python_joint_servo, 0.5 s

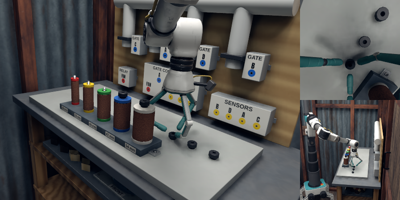R joints 21 87 -49 109 77 -65 -130, 391 -554 874, 0 0 -100, -89 45 0, 38, tips 0 -25 167, 22 12 167, -22 13 167. Torso joints 467. Base. Camera -221 -640 1196, 91 24 -32, 28 -96 7
arm.servo_j([0.373, 1.519, -0.849, 1.900, 1.348, -1.137, -2.260])
arm.gripper.move(0.038)
arm.move_thumb(0.000, -0.025, 0.167)
arm.move_index(0.022, 0.012, 0.167)
arm.move_middle(-0.022, 0.013, 0.167)
torso.move(0.467)
base.move(0.000, 0.000, 0.000)

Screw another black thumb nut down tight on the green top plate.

arm.servo_j([0.360, 1.498, -0.860, 1.882, 1.325, -1.117, -2.258])
arm.move_index(0.023, 0.012, 0.167)
arm.move_middle(-0.021, 0.013, 0.167)
